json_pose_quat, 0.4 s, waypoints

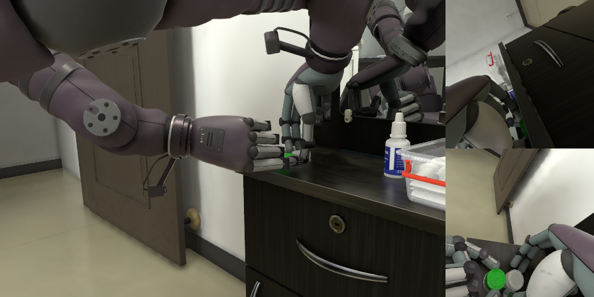R 698 -426 641, -2 4 -100, 76 65 1, 32, tips 14 18 140, 23 65 140, 6 65 141, -9 32 70, -22 32 62. L 664 -410 634, 91 -37 -21, 37 93 -1, 10, tips 14 -26 139, 14 -64 140, 7 -38 66, -9 -37 58, -23 -35 52. Camera 92 -680 789, 81 54 -21, 55 -84 -4
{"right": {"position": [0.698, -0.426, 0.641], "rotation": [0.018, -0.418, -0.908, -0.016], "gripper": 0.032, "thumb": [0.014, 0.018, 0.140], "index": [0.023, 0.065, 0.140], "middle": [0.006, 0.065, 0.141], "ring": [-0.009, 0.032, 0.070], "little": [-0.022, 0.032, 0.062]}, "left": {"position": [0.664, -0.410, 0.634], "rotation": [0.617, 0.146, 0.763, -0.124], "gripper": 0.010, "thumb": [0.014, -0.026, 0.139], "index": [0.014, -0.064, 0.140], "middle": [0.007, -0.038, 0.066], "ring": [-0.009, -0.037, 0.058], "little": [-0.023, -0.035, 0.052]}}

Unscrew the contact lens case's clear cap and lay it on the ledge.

{"right": {"position": [0.698, -0.425, 0.640], "rotation": [0.019, -0.395, -0.918, -0.015], "gripper": 0.027, "thumb": [0.015, 0.019, 0.140], "index": [0.023, 0.061, 0.140], "middle": [0.006, 0.059, 0.140], "ring": [-0.009, 0.033, 0.069], "little": [-0.023, 0.032, 0.061]}, "left": {"position": [0.664, -0.410, 0.633], "gripper": 0.000, "thumb": [0.018, -0.055, 0.128], "index": [0.019, -0.034, 0.127], "ring": [-0.009, -0.037, 0.057]}}
